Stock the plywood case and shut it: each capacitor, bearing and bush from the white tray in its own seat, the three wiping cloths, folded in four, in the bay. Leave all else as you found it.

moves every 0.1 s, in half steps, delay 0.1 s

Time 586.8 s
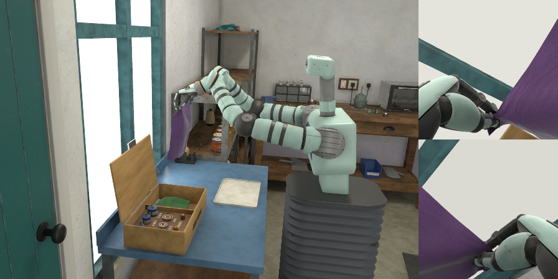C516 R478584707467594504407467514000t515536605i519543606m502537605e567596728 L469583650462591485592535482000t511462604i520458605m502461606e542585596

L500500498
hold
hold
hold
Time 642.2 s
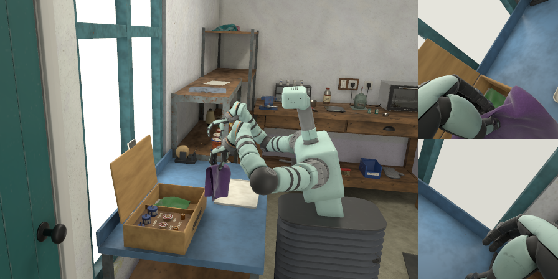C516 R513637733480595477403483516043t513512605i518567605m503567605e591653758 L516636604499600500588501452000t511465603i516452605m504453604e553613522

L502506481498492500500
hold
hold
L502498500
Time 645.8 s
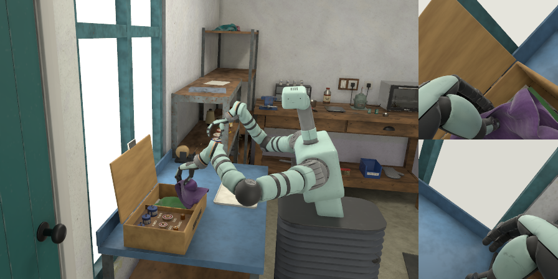C516 R513637733480595477403483516043t513512605i518567605m503567605e591653758 L477654608481598504597519484000t511465603i516452605m504453604e540630535

L474520503501500506500
L474520503
L474522505501500504500
L474522505501500506500
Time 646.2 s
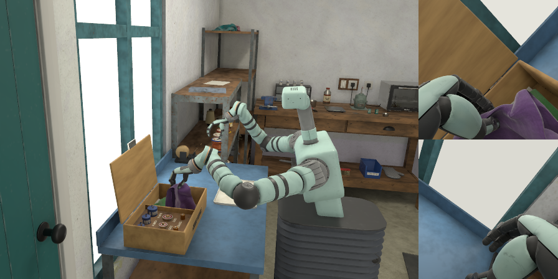C516 R513637733480595477403483516043t513512605i518567605m503567605e591653758 L471660609478598504596522484000t511465603i516452605m504453604e538635538

L474522503501500506500
L476524503501500506500
L478526502
L478524502501500504500
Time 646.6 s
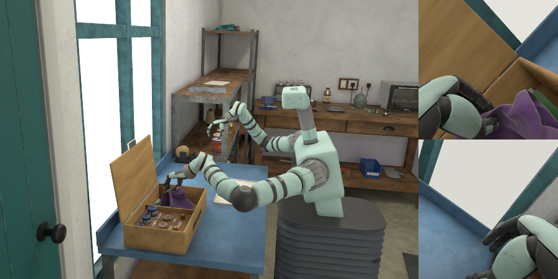C516 R513637733480595477403483516043t513512605i518567605m503567605e591653758 L465666610475597505595525484000t511465603i516452605m504452604e537639540

L478524504501500506500
L482524503
L484522501501498504500
L490514502
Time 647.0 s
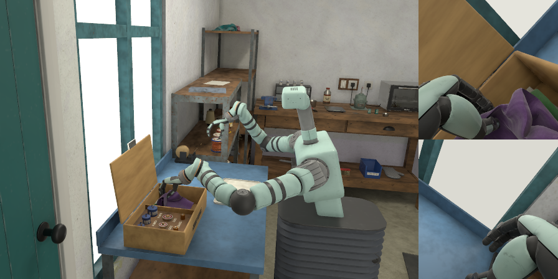C516 R513637733480595477403483516043t513512605i518567605m503567605e591653758 L460672611472596505595528484000t511465603i516452605m504452604e537643543

L494508501500500502500
hold
hold
hold
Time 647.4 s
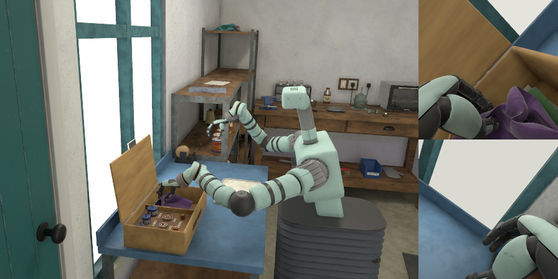C516 R513637733480595477403483516043t513512605i518567605m503567605e591653758 L458674611471596505594529484000t511465603i516452605m504452604e537644544

L505490497
L511480496500500498500
L515472495499500494500
L520466496499500494500
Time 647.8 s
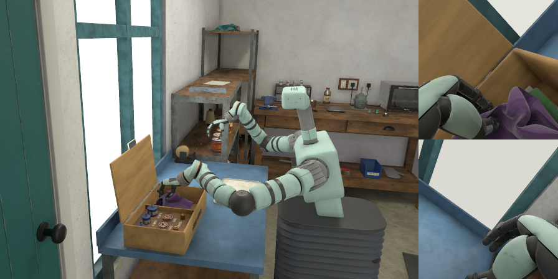C516 R513637733480595477403483516043t513512605i518567605m503567605e591653758 L460671610473596505595527484000t511465603i516452605m504452604e537642543

L522462496499500494500
L522464496499500494500
L523466493499500494500
L525468493499500494500
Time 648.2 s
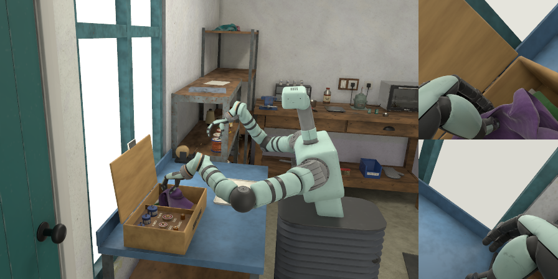C516 R513637733480595477403483516043t513512605i518567605m503567605e591653758 L465663609477597504596523484000t511465603i516452605m504452604e537637541

L527470495498500492500
L529470494498500492500
L529472494501500494500
L531474494501500494500
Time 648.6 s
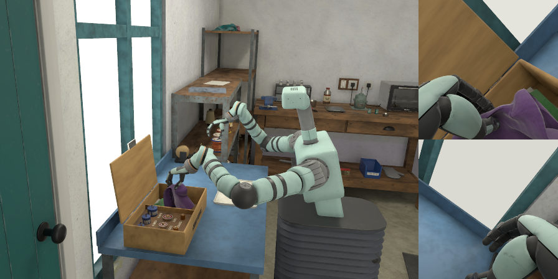C516 R513637733480595477403483516043t513512605i518567605m503567605e591653758 L471658608482598503597518484000t511465603i516452605m504453604e538633539

L531474494499498494500
L531476494499498494500
L533480493498498492500
L535482493498498492500
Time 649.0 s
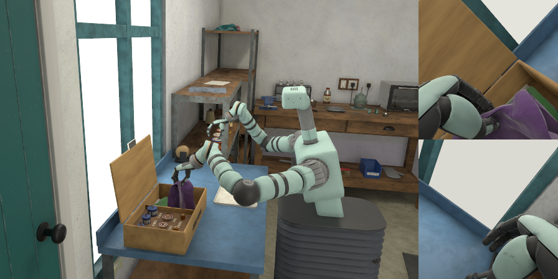C516 R513637733480595477403483516043t513512605i518567605m503567605e591653758 L478653607487599502598513485000t511465603i516452605m504453604e539629537

L537484493499498494500
L538486495499498494500
L537490493499496494500
L535492493499496494500
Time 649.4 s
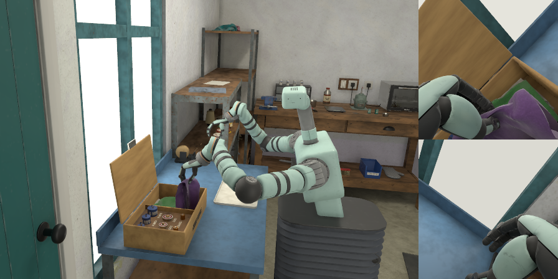C516 R513637733480595477403483516043t513512605i518567605m503567605e591653758 L486651606491600501599509487000t511465603i516452605m504453604e541626534

L533494493
L529498494499498496500t505477489
L522500496499498496500
L514498497500498498500
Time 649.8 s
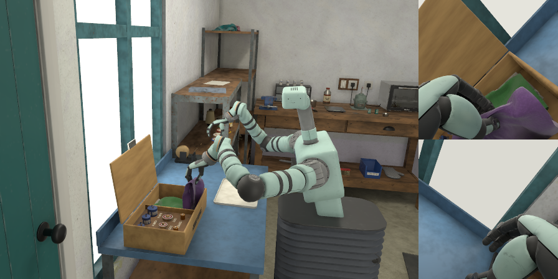C516 R513637733480595477403483516043t513512605i518567605m503567605e591653758 L492651605494600501599506488000t511465603i516452605m504452604e542624532

L510496498i501517492m500506497
L506496499500500498500
hold
Li503517493
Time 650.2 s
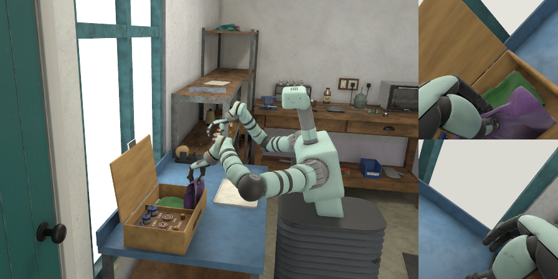C516 R513637733480595477403483516043t513512605i518567605m503567605e591653758 L493651605495600500599505489000t510465603i514452605m503452604e542623532

hold
hold
hold
hold
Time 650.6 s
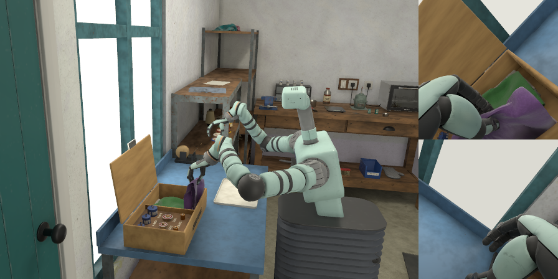C516 R513637733480595477403483516043t513512605i518567605m503567605e591653758 L493651605495600500599505489000t510465603i514452605m503453604e542623532

hold
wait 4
L500504498500500502500
L498512498
L494516501503498504500
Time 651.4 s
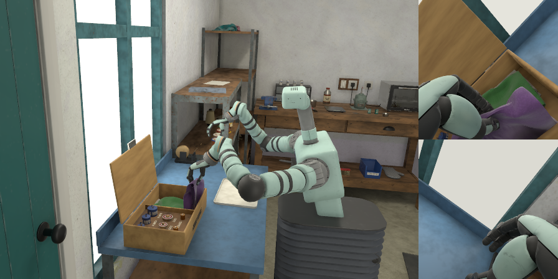C516 R513637733480595477403483516043t513512605i518567605m503567605e591653758 L492653605494600501599506489000t510465603i514452605m503453604e542624532

L488518502501498506500
L484516503501500506500
L480514502501500506500
L476510503501500506500
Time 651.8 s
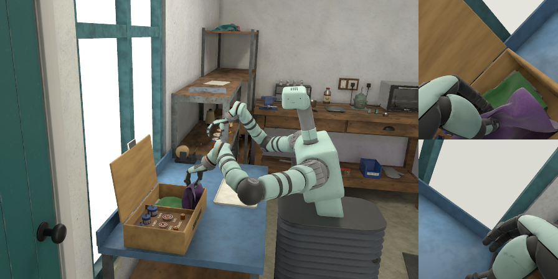C516 R513637733480595477403483516043t513512605i518567605m503567605e591653758 L488657606490599502599510489000t510465603i514452605m503453604e542628533

L474506505502500508500
L474504505502500508500
L474502503502500508500
L474502503499500506500
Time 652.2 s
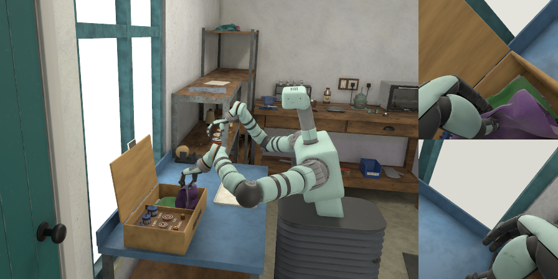C516 R513637733480595477403483516043t513512605i518567605m503567605e591653758 L482658607485599502598515489000t510465603i514452605m503453604e540631534

L474504505499500506500
L474506505501500506500
L474508503501500506500
L476510503501500506500
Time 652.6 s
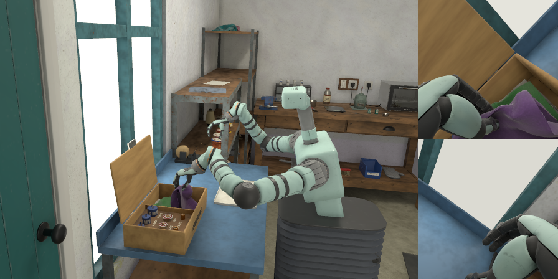C516 R513637733480595477403483516043t513512605i518567605m503567605e591653758 L475660608481598502598519489000t510465603i514452605m503453604e539633537

L476510503501500506500
L476510503501500506500
L476510505501500506500
L476512505501500506500
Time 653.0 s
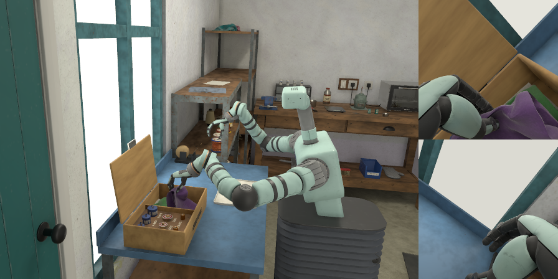C516 R513637733480595477403483516043t513512605i518567605m503567605e591653758 L469663609478597503597523489000t510465603i514452605m503452604e538636539

L478514502501500506500
L480514502501500506500
L480516504501500506500
L480518504501500506500
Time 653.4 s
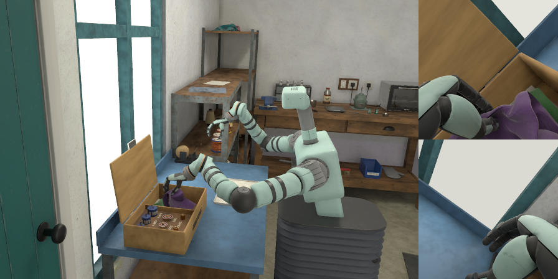C516 R513637733480595477403483516043t513512605i518567605m503567605e591653758 L464667610474596503596526489000t510465603i514452605m503452604e537640542

L482518502501500506500
L484518501501500506500
L484520503501500506500
L486518501
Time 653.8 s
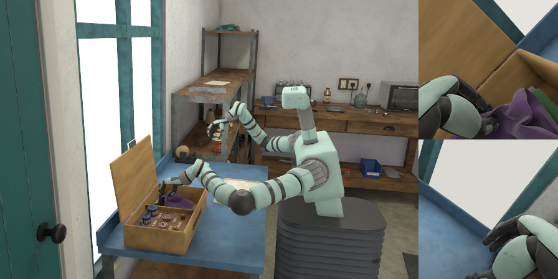C516 R513637733480595477403483516043t513512605i518567605m503567605e591653758 L460672611470595504595530490000t510465603i514452605m503452604e536643543

L488516500499500504500
L492512502501500506500
L496508501
hold
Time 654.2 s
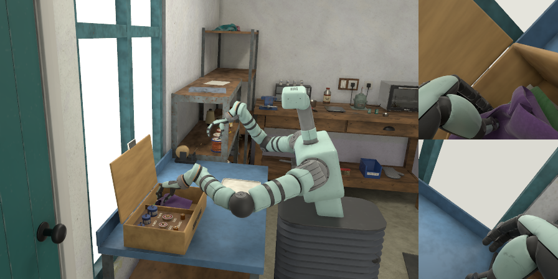C516 R513637733480595477403483516043t513512605i518567605m503567605e591653758 L457676611468595504594533490000t510465603i514452605m503452604e536646545

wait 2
L502498498
L500502498498500498500
L498506498497498496500
L498508500499498496500
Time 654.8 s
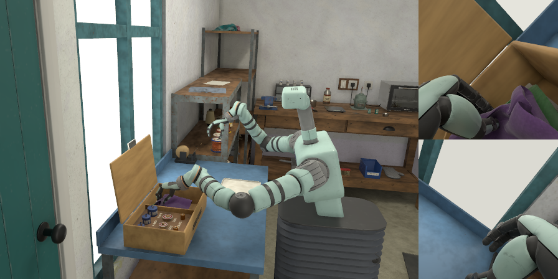C516 R513637733480595477403483516043t513512605i518567605m503567605e591653758 L457677611468595503594532489000t510465603i514452605m503452604e536646545

L500506500499500496500
L502502500
hold
hold
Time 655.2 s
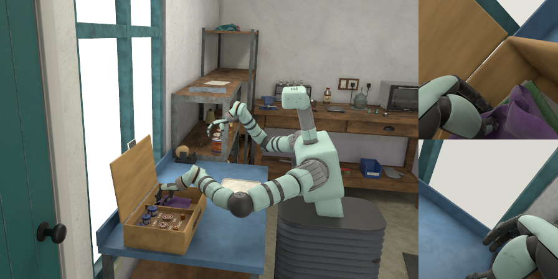C516 R513637733480595477403483516043t513512605i518567605m503567605e591653758 L456678611471596503595530490000t510465603i514452605m503452604e536646546

hold
Lt506480491i503516493m500505498
Lt504493497i503507497m500499500
L504496497t503509501i502495500m500492501
Lt501514501i501490500m500490501
Lt501516501i501489500m500491500
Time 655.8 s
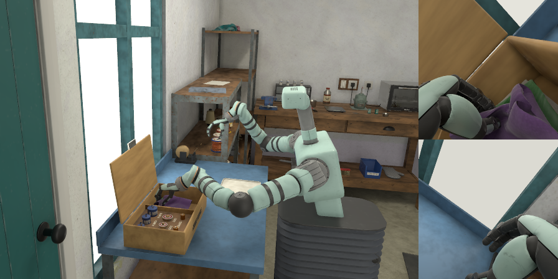C516 R513637733480595477403483516043t513512605i518567605m503567605e591653758 L457678611471596503595530490006t512468603i517450605m503448605e536646546

Lt500510501i501493500m500495500
Lt500504500i500498500m500499500
hold
Lt500499500
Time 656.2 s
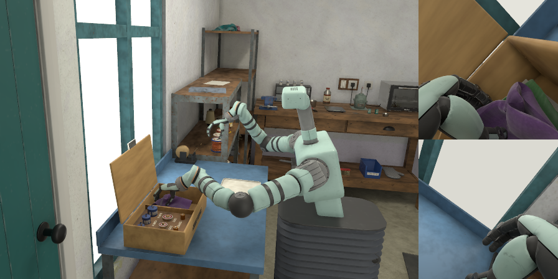C516 R513637733480595477403483516043t513512605i518567605m503567605e591653758 L457678611471596503595530490026t513480604i518442605m503442605e536646546

hold
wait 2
L502492500
L502486500
L502478498500500498500
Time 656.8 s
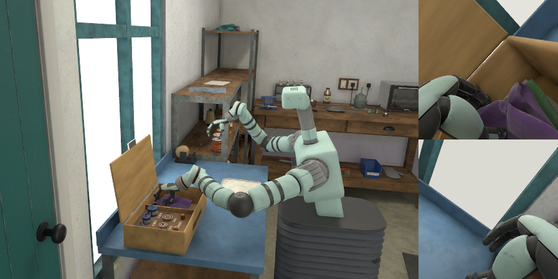C516 R513637733480595477403483516043t513512605i518567605m503567605e591653758 L457678611471596503595530490025t513479604i518442605m503442605e536646546

L502474498
L502472500502500498500
L504472499
L504472497500500498500
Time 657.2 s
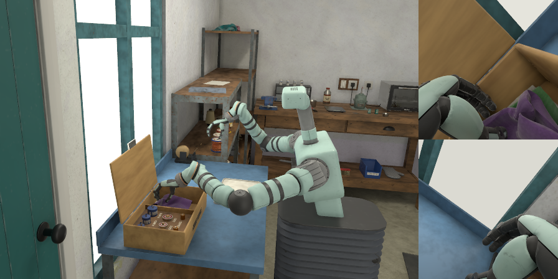C516 R513637733480595477403483516043t513512605i518567605m503567605e591653758 L457673611472596503595528490025t513479604i518442605m503442605e535643546

L504472497
L504474499500500498500
L504478499
L502482498500500498500e496486503
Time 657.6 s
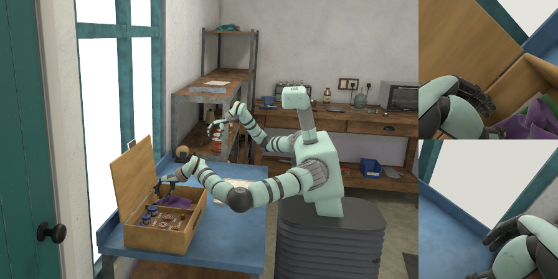C516 R513637733480595477403483516043t513512605i518567605m503567605e591653758 L457668611473596503596527489025t513479604i518442605m503442605e535640546

L502486498
hold
L504496499
hold
